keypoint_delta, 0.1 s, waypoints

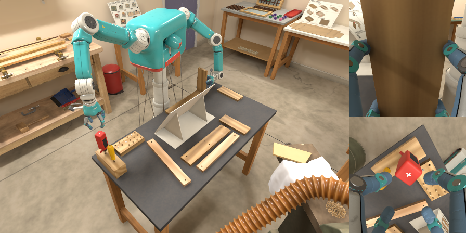R -383 734 807, 0 100 0, 54 0 84, 58, tips 0 -35 123, 35 0 123, 0 36 123, -35 0 123. L 223 939 1495, -70 -1 -71, -51 -70 51, 108, tips 0 60 124, 61 0 124, 0 -61 124, -60 0 124. Base. Camera 1033, 0 65 76, 100 -1 0

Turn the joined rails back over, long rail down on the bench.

R500500500502500504496500497t500500500i500500500m500499500r500500500 L499507500509506492493488507t500458495i440499486m494561485r561499484 B499500500
